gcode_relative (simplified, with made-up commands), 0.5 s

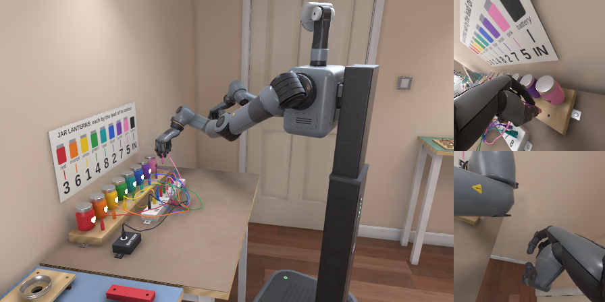R 565 -107 225, 0 0 -100, 100 -5 0, 8, tips 17 29 108, 25 63 109, 6 44 75, -13 40 67. L 696 161 119, 2 4 -100, -29 -96 -5, 0, tips 24 -40 123, 25 -59 123, 6 -35 75, -12 -33 68. Base. Camera -283 1255 617, 48 -82 -31, -86 -50 1

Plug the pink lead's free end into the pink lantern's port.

T1 G91 G1 X0.0 Y0.0 Z0.0 A0.0 B0.0 C0.0 S7.7
T2 G91 G1 X2.3 Y0.5 Z-17.5 A0.0 B0.2 C0.6 S0.0
